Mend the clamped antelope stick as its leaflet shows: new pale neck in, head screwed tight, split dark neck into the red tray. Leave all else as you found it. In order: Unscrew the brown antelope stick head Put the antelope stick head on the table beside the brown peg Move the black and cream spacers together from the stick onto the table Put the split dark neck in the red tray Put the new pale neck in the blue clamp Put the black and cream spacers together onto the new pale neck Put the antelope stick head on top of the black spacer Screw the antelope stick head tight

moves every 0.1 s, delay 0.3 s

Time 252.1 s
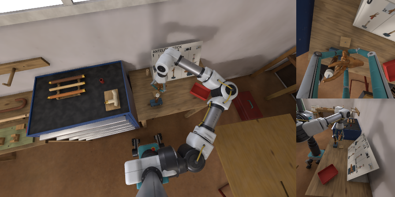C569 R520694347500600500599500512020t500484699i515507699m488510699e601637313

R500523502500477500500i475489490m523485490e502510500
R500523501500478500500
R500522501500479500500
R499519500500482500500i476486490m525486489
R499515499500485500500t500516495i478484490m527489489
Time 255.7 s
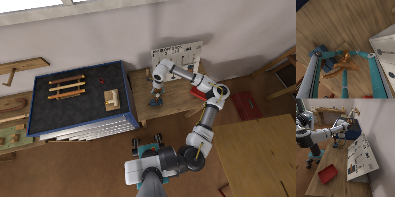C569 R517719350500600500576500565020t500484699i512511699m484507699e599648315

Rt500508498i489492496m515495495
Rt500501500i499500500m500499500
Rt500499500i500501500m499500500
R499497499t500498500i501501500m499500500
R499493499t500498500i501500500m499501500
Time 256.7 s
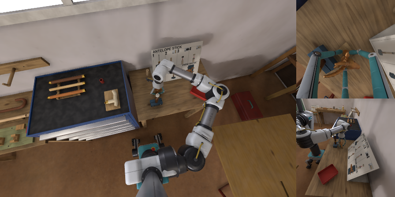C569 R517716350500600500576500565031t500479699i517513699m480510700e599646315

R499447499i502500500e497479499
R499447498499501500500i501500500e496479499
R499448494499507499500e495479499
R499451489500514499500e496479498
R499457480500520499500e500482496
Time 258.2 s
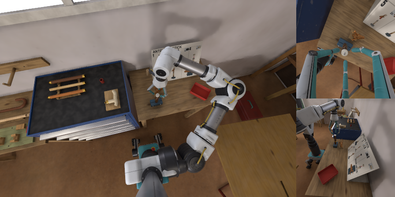C569 R516678329500600500598500519048t500470699i526515699m473515700e601625310

R499503499
hold
hold
hold
hold
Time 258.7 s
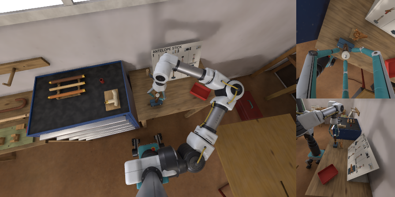C569 R516685329500600500598500518048t500470699i526515699m473515700e601628311

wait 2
R499500499t500504500i496497500m505498500
hold
Rt500504500i496497500m505498500
R499500498t500504500i496498500m505497500
Rt500504500i496498500
Rt500504500i496498500m504497500
Rt500504500i496498500m504497500
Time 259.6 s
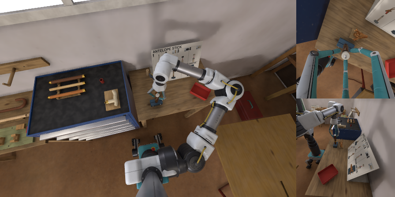C569 R516685329500600500598500518037t500475699i522512699m479512700e601628311

Rt500504500i496498500m505497500
Rt500504500i496498500m505498500
R499498499t500504500i499500500m501500500
R499495499t500502499i496498498m505497498
R499491499t500505498i490494496m510494496
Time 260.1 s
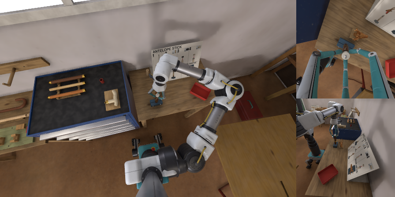C569 R516685329500600500598500518024t500481699i516509700m485508700e601628311

R499484499
R499478499i492495498e499491498
R499473499i492496498m509496497e499488498
R501473499e501489496
R512482498500504500500e511496491
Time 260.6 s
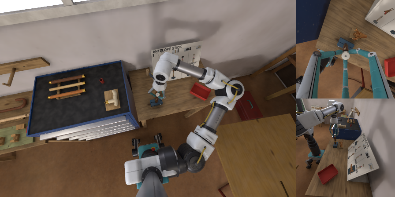C569 R516680329500600500598500518022t500482699i516508699m486507699e601626310

R525495497500508500500
R539513496500512500500
R545528496500514499500
R545539496499514499500
R541544496499514499500
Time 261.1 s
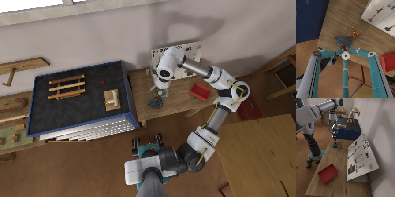C569 R523676328500600500599500511022t500482699i516509699m486508699e607624306

R536548496500515500500
R530551496500515500500e529525474
R524555496500515500500e525523476
R518556497500514499500
R512554498500513499500
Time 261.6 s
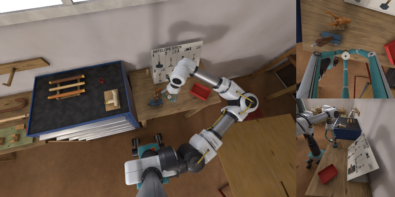C569 R542697327500600500599500486022t500482699i516509699m486508699e622636295

R508548498501512500500
R504538499501509500500
R502529498501507500500
R500518499
R499511499500502500500
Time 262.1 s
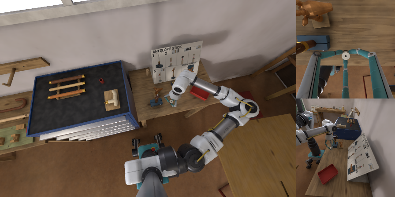C569 R546719327500600500595500469022t500482699i516509699m486508699e627644290

R499506499
R499504499
hold
R499500499
hold
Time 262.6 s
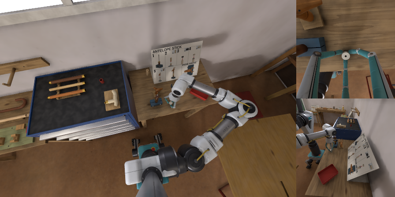C569 R546724327500600500594500467022t500482699i516509699m486508699e627646290

hold
Rt500503500i495498499m504498499
Rt500500501i499500500m500500501
R499498499t500499500i501501500m499501500
Rt500498499i502501500m498501500
Rt500498499i502501500
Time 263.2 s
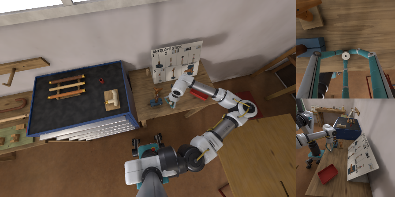C569 R546724327500600500594500467023t500481700i516509700m485508700e627647290

Rt500497500i502501500m498501500
Rt500493501i506504500m492505500
hold
hold
hold
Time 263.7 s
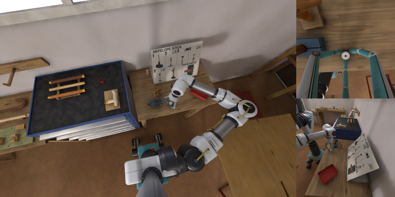C569 R546724327500600500594500467032t500477699i520511700m481510700e627646290

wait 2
R499497499
R499493499
R499486499
R499478498
R498467499500502500500e502488497
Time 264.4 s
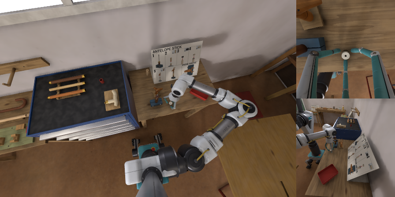C569 R546723327500600500594500467042t500473700i524514700m476514700e627646290

R497454499500506500500
R494444500500510500500
R490440499500512500500
R484440500500512500500
R478441500500512499500e481474517
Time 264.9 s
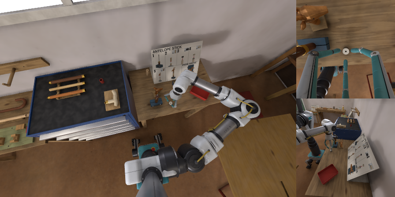C569 R546708327500600500592500461042t500473700i524514700m476514700e626641290

R470444501500512499500
R463448501500512499500
R457454501500513500500
R452459502500513500500
R452473501500512500500e464478523
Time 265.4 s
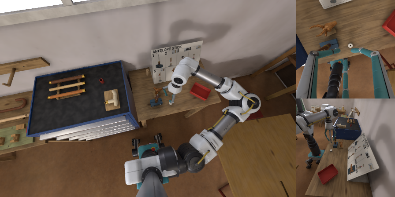C569 R536684328500600500584500445042t500473700i524514700m476514700e617630298

R456492501500511500500e469485519
R467514501500509500500
R482529500
R493537500
R499539498
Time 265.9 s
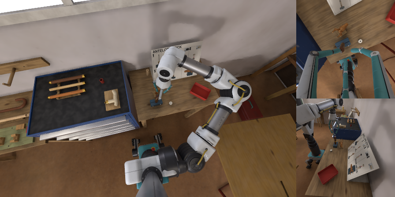C569 R517677329501600500572499430042t500473700i524514700m476514700e602621308

R500534498
R499526498
R499515499
hold
hold
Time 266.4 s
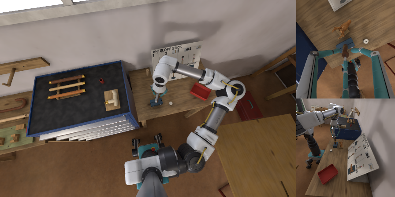C569 R516691328500600500571500430042t500473700i524514700m476514700e602627310

hold
Rt500503500i497498500m503498500
Rt500505500i496497500m505497500
Rt500505500i496497500
Rt500505500i495497500m505497500
Rt500505500i495498500m505497500
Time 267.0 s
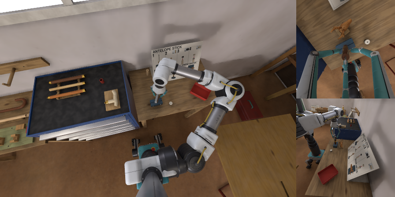C569 R516692328500600500571500430036t500476700i521512700m479512700e602628310

Rt500505500i495498500m505497500
Rt500505500i495498500m505497500
Rt500506500i496497500m505497500
Rt500504498i496497498m505497498
Rt500508496i489493495m511494495
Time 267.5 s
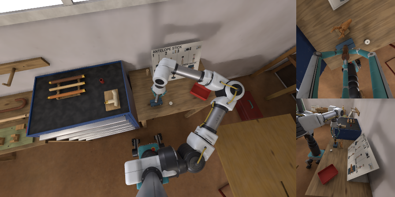C569 R516692328500600500571500430021t500483700i515509700m485508700e602628310

Rt500513494i482490492m517490492
Rt500514496i482490493m517490493
Rt500513496
hold
hold
R499493499
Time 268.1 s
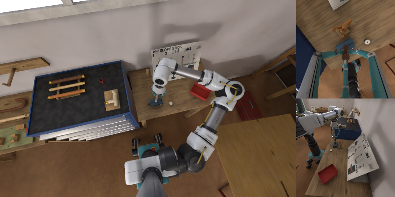C569 R516692328500600500571500430019t500485699i514508699m487508699e602628310

R499486499
R499472499e501489496
R499461498e500483496
R499452498e496480495
R499449498e497480495
R499447499
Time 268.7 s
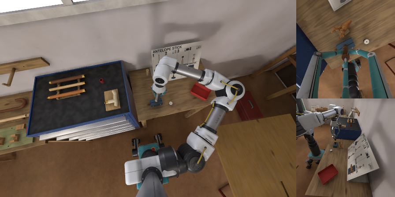C569 R516687329500600500571500430019t500485699i514508699m487508699e601625310

R502448500500501500500
R517460503500504500500
R535476509500509500500
R551496513500512500500
R559509514500513500500e543520474
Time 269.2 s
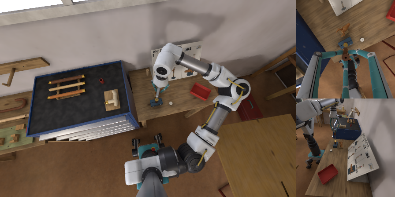C569 R517665328500600500571500430019t500485699i514508699m487508699e600616307

R560518514500513499500i482491493m517489493e542523473
R559521514500513499500e539523472
R558522514500513499500e536524472
R558522514500513499500e534524471
R559522514500514499500e531524471
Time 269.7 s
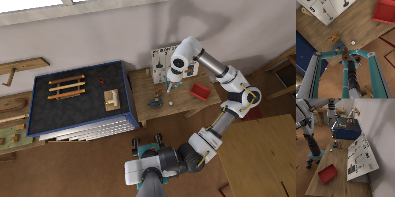C569 R539666334499600500558500418019t500485699i514508699m487508699e616623297

R559523514500514499500e527523472
R558523515500513499500e524521473
R558522515501513499500e522518472
R558521514501513499500e520518474
R559521514501513499500
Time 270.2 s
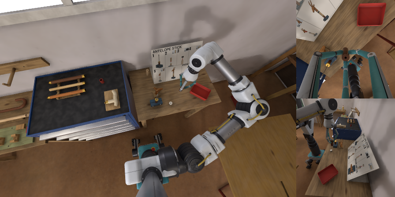C569 R565676341500600499540499408019t500485699i513509699m486508699e628633285

R559522514500513499500
R558523515500513500500
R557524514501513500500
R554526513501513499500
R546526510501512499500
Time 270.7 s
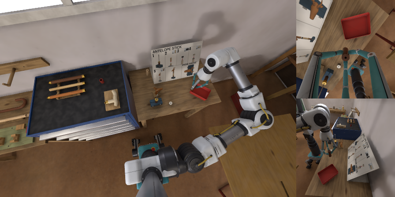C569 R590686348500600499521499402019t500485699i513509699m486508699e635640275

R535525508500510499500
R522520505501507499500
R511515502501504499500
R504508500
hold
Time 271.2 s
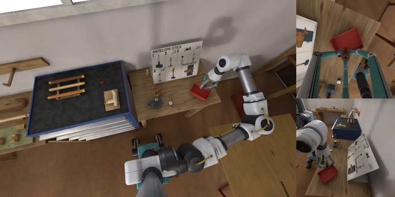C569 R611698354499600499504499400019t500485699i513509699m486508699e637644271

hold
hold
R499503499
R499509499
R499518499t500512496i483490493
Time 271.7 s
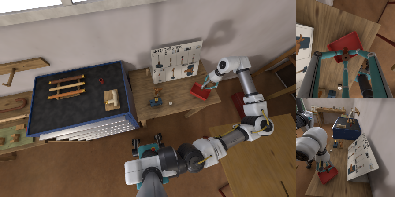C569 R613701354500600500501500400019t500485699i513509699m486508699e638645270

R499523499
R499523499
R499519498
R499513499
R499508499
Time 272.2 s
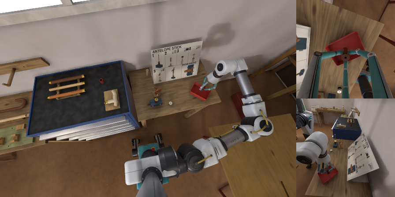C569 R613709355500600500501500400019t500484699i514508699m486508699e638647269

R499504499
hold
hold
Rt500509498i487493496m514492495
Rt500503499i496497498m505497498
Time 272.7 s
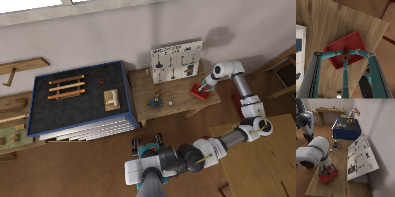C569 R613713355500600500501500400019t500484699i514508699m486507699e638647269

Rt500499500i501500500m499500500
Rt500499500i501501500m499501500
Rt500499500i501501500m498501500
R499498499t500498500i502501500m498501500
Rt500494500i505503500m495503500
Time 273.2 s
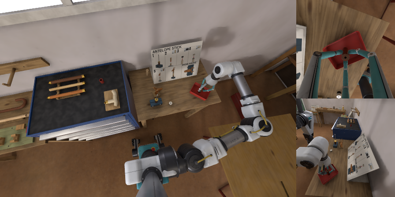C569 R613713355500600500501500400022t500482699i515509699m485508699e638647269

Rt500492500i507504500m493504500
hold
Rm497502500
hold
hold
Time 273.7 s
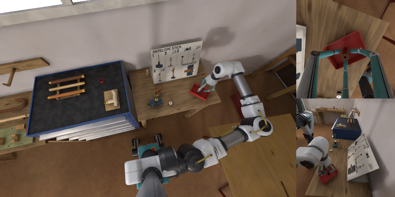C569 R613713355500600500501500400038t500474699i522513699m478512699e638647269

R499497499
R499493499
R499487498
R499475498
R496465499500501500500
R485457503500502500500e494487513
R470457507500504499500e490483521
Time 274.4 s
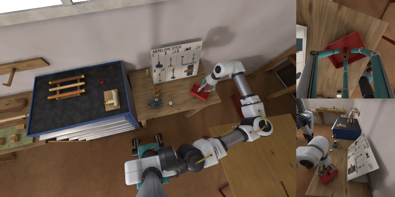C569 R613710354500600500501500400040t500474699i523513699m477513699e638647269

R455461510501506498500e487481526
R444470510501508498500
R438477510502509498500
R436483508502510498500
R435487507502510498500
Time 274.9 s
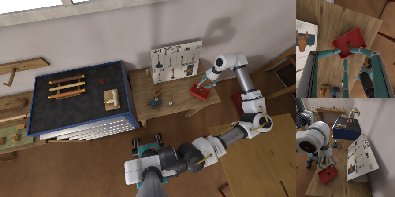C569 R602695358501600501496501400040t500474699i523513699m477513699e634641277

R434491506502511498500
R433494506503511497500e473484532
R433496505503511497500
R433498504504511497500
R433500503503511498500
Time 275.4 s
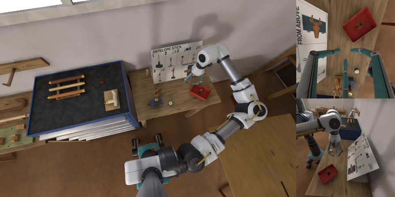C569 R572689361506600504479505402040t500474699i523513699m477513699e623634291

R433503503504512498500
R433504504504512498500
R434505505504511498500e455491531
R434507506504511498500e451491530
R435508508504511499500
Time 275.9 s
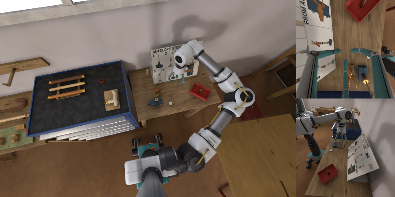C569 R547689364511599507464510407040t500474699i523513699m477513699e607628306

R435509510504511499500
R436509514504510499500
R437509518504509499500
R441509524504508499500
R447510529504508499500
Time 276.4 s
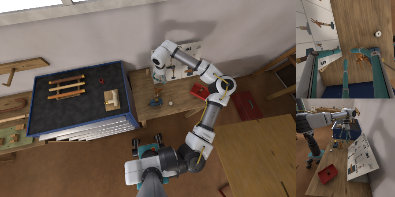C569 R517693368516598510449517416040t500474699i523513699m477513699e584625318

R457508532503506499500
R467508533503505499500
R478506535
R486506536502502500500
R495506536
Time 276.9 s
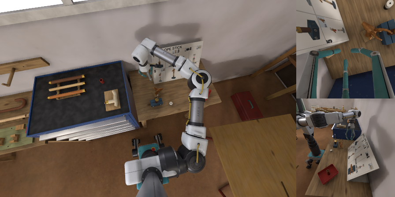C569 R497697379519598512441521422040t500474699i523513699m477513699e559627325

R501506534
R505505527
R506503519
R504501510
hold
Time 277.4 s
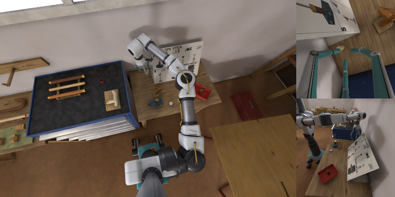C569 R494700395519597512439522424040t500474699i523513699m477513699e546631326

hold
hold
hold
hold
hold
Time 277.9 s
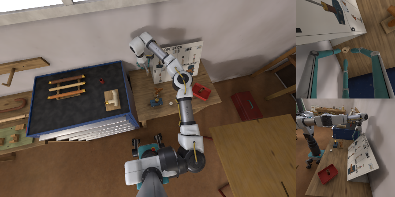C569 R495701399519597513439522424040t500474699i523513699m477513699e545632326

R501501499t500498500i502501500m498501500
R502504500
R504510502
R506516503
R505524502
R504530500
R501531499
R500528498
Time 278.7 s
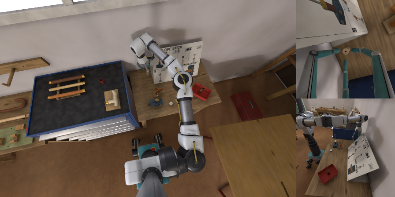C569 R497706400519597513439522424044t500472699i525514699m475514700e546635327

R500520499
R500512499
R500505499
hold
hold
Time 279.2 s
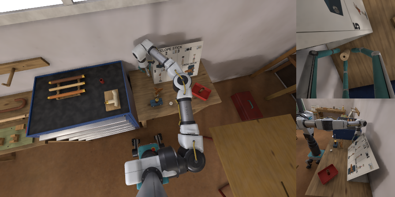C569 R497717400519597513439522424044t500472699i525514699m475514700e547640327

hold
Rt500504500i496498500m504498500
hold
Rt500504500i496498500m504498500
Rt500504500i496498500m504498500
Rt500504500i497498500m504498500
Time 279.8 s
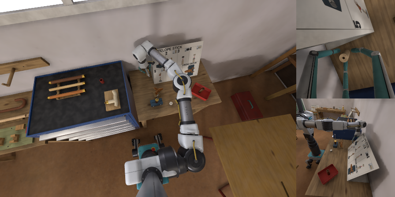C569 R498718400519597513439522424038t500475699i522513699m478513699e547641327

Rt500504500i497498500m504498500
Rt500504500i497498500m504498500
Rt500504500i497498500m504497500
Rt500504500i497498500m504497500
Rt500504500i496498500m504497500
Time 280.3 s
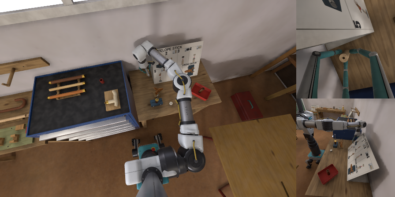C569 R498718400519597513439522424026t500481699i517510699m484510699e547641327

Rt500502499i496498499m504498498
Rt500507497i490494496m511494495
Rt500512495i484490493m517491492
Rt500513495i483490493
Rt500512496m516491494
Rt500507499i488494496m510494497
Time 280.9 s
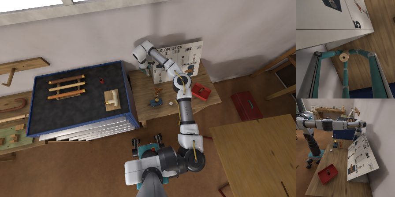C569 R498718400519597513439522424020t500484699i515508699m487507699e547641327

hold
Rt500507498
Rm511495496
hold
R499496498
